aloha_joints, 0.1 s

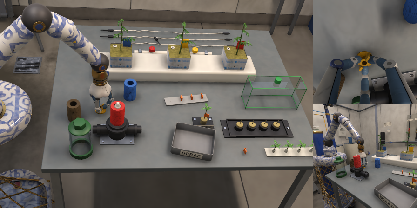R joints -3 40 6 106 -7 34 66, 513 63 24, 1 0 -100, 61 -79 1, 16, tips 0 -18 146, 13 8 146, -13 8 146. Torso joints 588. Base. Camera 401 -1164 1326, 20 67 -72, 98 -19 9
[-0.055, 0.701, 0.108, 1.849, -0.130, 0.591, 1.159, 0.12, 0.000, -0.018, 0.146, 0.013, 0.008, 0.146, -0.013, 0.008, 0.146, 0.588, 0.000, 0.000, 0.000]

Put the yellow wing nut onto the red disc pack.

[-0.055, 0.701, 0.108, 1.849, -0.130, 0.591, 1.159, 0.01, 0.000, -0.008, 0.142, 0.001, 0.000, 0.139, -0.001, 0.000, 0.139, 0.588, 0.000, 0.000, 0.000]
